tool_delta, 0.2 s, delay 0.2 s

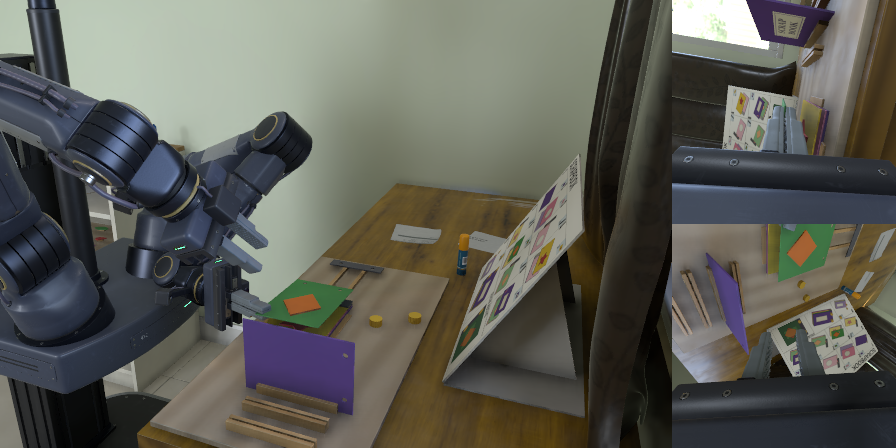R -102 292 667, 55 72 42, 14 -58 81, 26. L -115 457 812, 77 -2 -63, -3 100 -6, 1. Base. Camera 510, 0 35 94, 100 -1 0

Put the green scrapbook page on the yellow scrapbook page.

R500500500 L500510500501501501499 B500500500
